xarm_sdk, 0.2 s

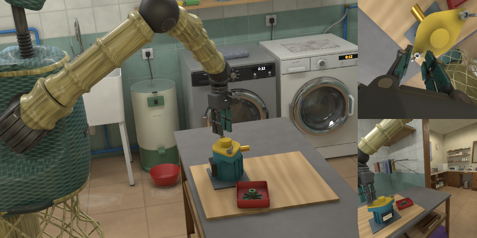R 663 214 191, 0 0 -100, -76 -65 0, 32. Camera 629 -1586 934, -7 93 -36, 100 3 -9
arm.set_servo_cartesian([662.7, 213.6, 190.7, 179.9, 0.1, -49.7])
arm.set_gripper_position(243)

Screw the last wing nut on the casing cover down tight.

arm.set_servo_cartesian([661.2, 215.2, 192.5, 179.9, 0.1, -22.2])
